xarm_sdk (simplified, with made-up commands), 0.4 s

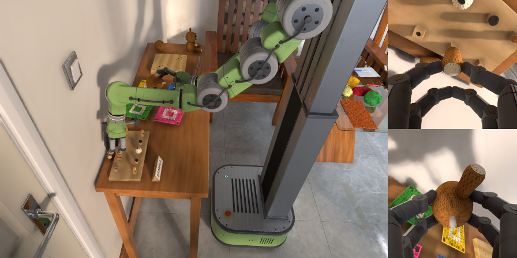R 504 -62 975, 93 -28 -22, -2 -67 75, 38, tips 20 -26 144, 18 28 146, -18 26 146, -18 -26 146. L 647 215 854, 22 14 -97, -53 85 0, 21, tips 18 18 145, 18 -19 146, -18 -4 140, -18 4 140. Base. Camera 320 893 1643, 2 -72 -70, -100 -5 2
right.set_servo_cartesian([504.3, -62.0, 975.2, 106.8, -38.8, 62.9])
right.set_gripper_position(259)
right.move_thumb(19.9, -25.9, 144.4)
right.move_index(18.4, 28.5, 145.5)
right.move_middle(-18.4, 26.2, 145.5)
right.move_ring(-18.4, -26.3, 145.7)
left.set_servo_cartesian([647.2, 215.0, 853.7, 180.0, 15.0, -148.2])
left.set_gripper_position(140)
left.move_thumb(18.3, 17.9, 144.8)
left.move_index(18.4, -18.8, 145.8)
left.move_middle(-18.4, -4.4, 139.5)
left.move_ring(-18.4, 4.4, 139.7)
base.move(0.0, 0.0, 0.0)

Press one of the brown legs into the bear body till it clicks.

right.set_servo_cartesian([503.6, -61.9, 975.9, 106.0, -35.9, 64.0])
right.set_gripper_position(158)
right.move_thumb(18.1, 16.6, 119.7)
right.move_index(18.4, -30.6, 102.5)
right.move_middle(-18.4, -30.7, 102.5)
right.move_ring(-18.4, 30.6, 102.6)
left.set_servo_cartesian([646.4, 211.7, 890.4, 180.0, 15.0, -148.2])
left.set_gripper_position(46)
left.move_thumb(18.4, -3.3, 136.1)
left.move_index(18.4, 14.9, 129.1)
left.move_middle(-18.4, 11.5, 132.1)
left.move_ring(-18.4, -12.6, 131.8)
base.move(0.0, 0.1, 0.0)
